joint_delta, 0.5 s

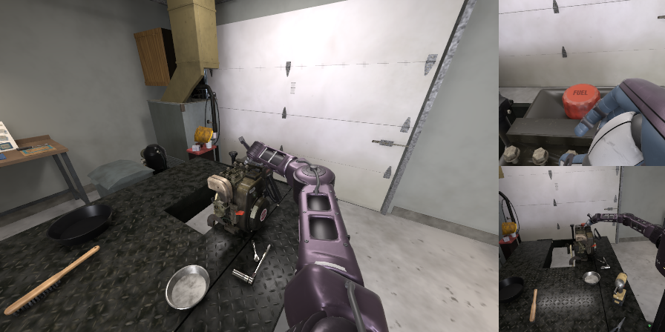R joints 109 77 -114 53 -125 43 -68, 504 -718 342, 71 -15 -68, -20 -98 0, 12, tips 13 22 105, 12 56 106, 6 37 62, -8 34 56, -18 33 50. Torso joints 758. Base. Head -58 26. Camera 100 -82 686, 48 -76 -44, -85 -53 0

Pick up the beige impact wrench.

R526515513522490529482499t500500500i500500500m500500500r500500500l501500499
